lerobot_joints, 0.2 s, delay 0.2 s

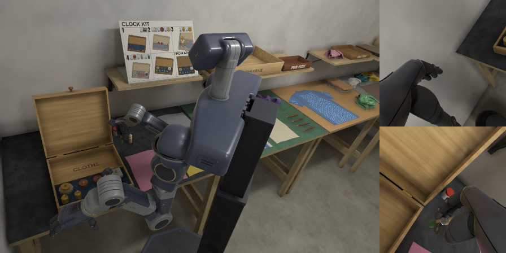R joints -12 17 -9 103 -27 -96 46, 485 -150 123, 1 0 -100, 84 -55 1, 6, tips 16 34 124, 24 54 125, 7 55 125, -10 43 56, -22 42 51. L joints 2 8 50 136 11 -108 -22, 308 382 195, 0 0 -100, -91 -42 0, 96, tips 15 12 123, 21 -106 124, 4 -106 125, -13 -107 122, -28 -104 102. Torso joints 615. Base. Camera -90 742 996, 21 -78 -59, -92 -36 15
{"right_j1.pos": -12.3, "right_j2.pos": 17.1, "right_j3.pos": -9.4, "right_j4.pos": 103.1, "right_j5.pos": -27.2, "right_j6.pos": -95.7, "right_j7.pos": 46.4, "right_grip.pos": 6, "right_thumb_x.pos": 15.5, "right_thumb_y.pos": 33.8, "right_thumb_z.pos": 124.1, "right_index_x.pos": 24.0, "right_index_y.pos": 53.9, "right_index_z.pos": 125.1, "right_middle_x.pos": 6.7, "right_middle_y.pos": 55.3, "right_middle_z.pos": 125.3, "right_ring_x.pos": -10.0, "right_ring_y.pos": 43.3, "right_ring_z.pos": 55.7, "right_little_x.pos": -21.9, "right_little_y.pos": 41.8, "right_little_z.pos": 51.1, "left_j1.pos": 1.6, "left_j2.pos": 8.3, "left_j3.pos": 50.4, "left_j4.pos": 135.9, "left_j5.pos": 11.3, "left_j6.pos": -107.7, "left_j7.pos": -21.9, "left_grip.pos": 100, "left_thumb_x.pos": 15.0, "left_thumb_y.pos": 12.0, "left_thumb_z.pos": 123.1, "left_index_x.pos": 21.1, "left_index_y.pos": -105.7, "left_index_z.pos": 124.2, "left_middle_x.pos": 4.0, "left_middle_y.pos": -106.2, "left_middle_z.pos": 125.3, "left_ring_x.pos": -12.5, "left_ring_y.pos": -106.9, "left_ring_z.pos": 121.5, "left_little_x.pos": -28.1, "left_little_y.pos": -104.4, "left_little_z.pos": 102.2, "t1.pos": 615.2, "forward.pos": 0.0, "left.pos": 0.0, "turn_left.pos": 0.0}

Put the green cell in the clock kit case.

{"right_j1.pos": -20.6, "right_j2.pos": 18.5, "right_j3.pos": -14.6, "right_j4.pos": 103.9, "right_j5.pos": -27.5, "right_j6.pos": -100.4, "right_j7.pos": 50.1, "right_grip.pos": 0, "right_thumb_x.pos": 16.4, "right_thumb_y.pos": 44.7, "right_thumb_z.pos": 121.0, "right_index_x.pos": 22.7, "right_index_y.pos": 49.4, "right_index_z.pos": 123.4, "right_middle_x.pos": 6.1, "right_middle_y.pos": 50.1, "right_middle_z.pos": 123.0, "right_ring_x.pos": -10.4, "right_ring_y.pos": 42.8, "right_ring_z.pos": 55.8, "right_little_x.pos": -21.2, "right_little_y.pos": 41.0, "right_little_z.pos": 51.6, "left_j1.pos": 1.6, "left_j2.pos": 8.3, "left_j3.pos": 50.4, "left_j4.pos": 135.8, "left_j5.pos": 11.3, "left_j6.pos": -107.6, "left_j7.pos": -21.8, "left_grip.pos": 100, "left_thumb_x.pos": 15.0, "left_thumb_y.pos": 12.0, "left_thumb_z.pos": 123.1, "left_index_x.pos": 21.1, "left_index_y.pos": -105.7, "left_index_z.pos": 124.2, "left_middle_x.pos": 4.0, "left_middle_y.pos": -106.2, "left_middle_z.pos": 125.3, "left_ring_x.pos": -12.6, "left_ring_y.pos": -106.9, "left_ring_z.pos": 121.5, "left_little_x.pos": -28.2, "left_little_y.pos": -104.4, "left_little_z.pos": 102.2, "t1.pos": 615.3, "forward.pos": 0.0, "left.pos": 0.0, "turn_left.pos": 0.0}
